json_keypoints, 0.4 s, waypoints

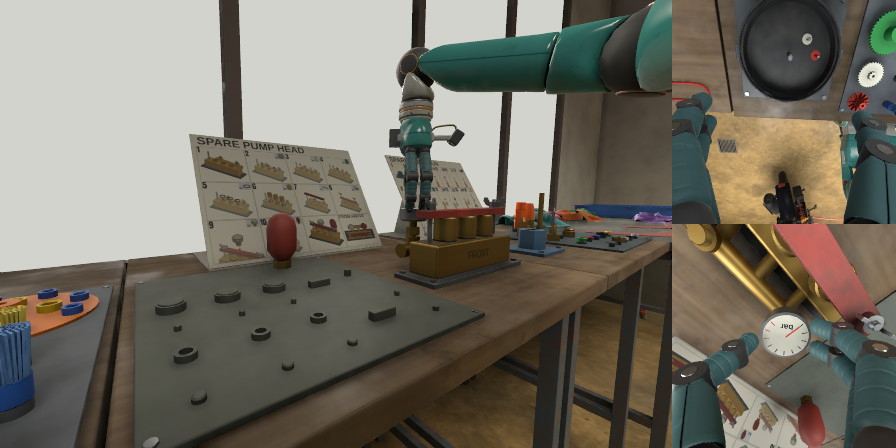R 524 -473 116, -1 1 -100, -77 64 2, 48, tips 0 -33 146, 12 32 147, -12 32 147. L 400 484 192, 0 0 -100, 0 -100 0, 126, tips 0 75 145, 12 -74 147, -12 -74 147. Base. Head -34 6. Camera 163 -52 131, 82 -56 -10, -57 -82 0
{"right": {"points": [524.8, -474.5, 236.4, 549.7, -494.5, 115.8, 497.6, -451.1, 116.9], "thumb": [0.0, -33.1, 145.6], "index": [11.5, 31.9, 146.7], "middle": [-11.5, 31.8, 146.5]}, "left": {"points": [400.4, 483.9, 312.0, 400.3, 411.0, 191.9, 400.3, 557.1, 192.1], "thumb": [0.0, 75.1, 145.4], "index": [11.5, -74.1, 146.5], "middle": [-11.5, -74.1, 146.5]}, "base": [0.0, 0.0, 0.000], "head": [-0.601, 0.101]}

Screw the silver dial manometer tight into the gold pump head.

{"right": {"points": [524.9, -472.1, 228.3, 548.2, -473.0, 107.9, 498.6, -470.1, 108.6], "thumb": [0.0, -28.1, 145.6], "index": [11.5, 27.0, 146.7], "middle": [-11.5, 26.8, 146.5]}, "base": [0.1, 0.0, 0.000]}
